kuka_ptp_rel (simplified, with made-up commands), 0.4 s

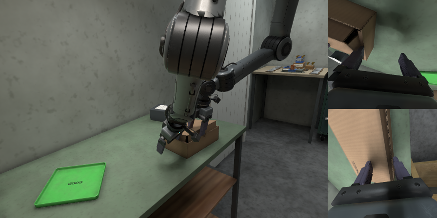R joints 4 9 -69 82 15 -71 -32, 279 32 102, 22 -1 -98, -97 7 -22, 56. L joints -10 34 -50 90 7 -30 56, 322 168 79, 50 -21 -84, 4 97 -22, 94. Torso joints 759. Base. Camera -190 706 483, 66 -68 -32, -73 -68 -6

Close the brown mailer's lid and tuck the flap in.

R: PTP_REL {A1 -0.92, A2 -1.49, A3 0.43, A4 -4.15, A5 1.35, A6 3.38, A7 -1.50}
R: GRIP(55.7)
L: GRIP(93.7)
